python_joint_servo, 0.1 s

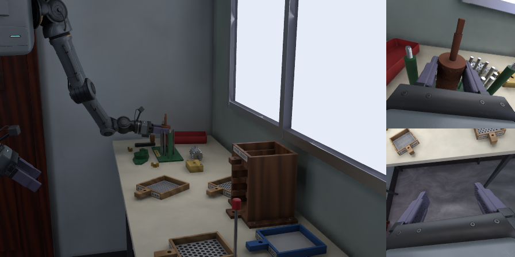R joints 22 46 -46 94 -38 -8 -141, 503 -148 990, 39 63 -67, 85 -52 0, 94. L joints 10 14 129 44 -68 -13 136, 186 751 920, 69 71 -14, 72 -69 0, 50. Torso joints 629. Base. Camera 1559 -746 1408, -61 76 -23, 78 62 0
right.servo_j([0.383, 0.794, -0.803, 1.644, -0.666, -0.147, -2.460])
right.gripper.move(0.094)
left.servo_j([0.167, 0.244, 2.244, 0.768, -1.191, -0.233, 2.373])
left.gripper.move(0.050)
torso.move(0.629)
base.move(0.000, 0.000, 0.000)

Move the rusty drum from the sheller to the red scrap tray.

right.servo_j([0.383, 0.792, -0.804, 1.640, -0.664, -0.146, -2.462])
left.servo_j([0.190, 0.201, 2.201, 0.903, -1.194, -0.231, 2.468])
left.gripper.move(0.040)
torso.move(0.630)
